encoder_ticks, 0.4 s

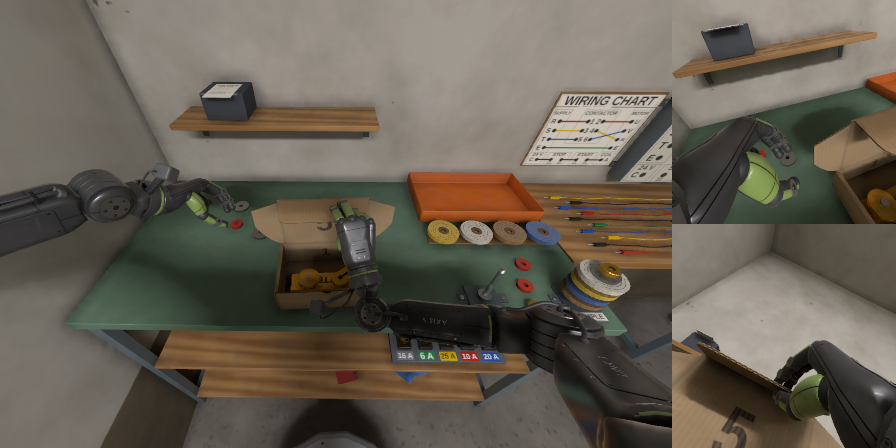R joints 47 30 -86 104 -76 -71 111, 534 -24 217, 97 22 -11, 11 2 99, 0, tips 15 39 123, 23 52 125, 6 53 124, -10 43 56, -22 41 51. L joints 103 64 -111 102 83 -29 53, 557 232 199, 9 -49 -86, -99 0 -10, 34, tips 15 -23 124, 24 -71 125, 6 -71 126, -10 -40 66, -21 -39 60. Torso joints 471. Base. Camera 104 -2 594, 72 -3 -69, -5 -100 0
2587,2391,1071,3236,1181,1237,3315,0,15,39,123,23,52,125,6,53,124,-10,43,56,-22,41,51,3215,2779,782,3214,2988,1722,2646,34,15,-23,124,24,-71,125,6,-71,126,-10,-40,66,-21,-39,60,471,0,0,2048

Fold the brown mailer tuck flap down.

2564,2341,1049,3082,1025,1169,3459,0,19,53,118,22,44,122,6,43,119,-10,42,56,-21,41,51,3214,2779,781,3213,2989,1723,2645,34,15,-22,124,24,-71,125,6,-71,126,-11,-40,66,-21,-40,60,471,0,0,2048
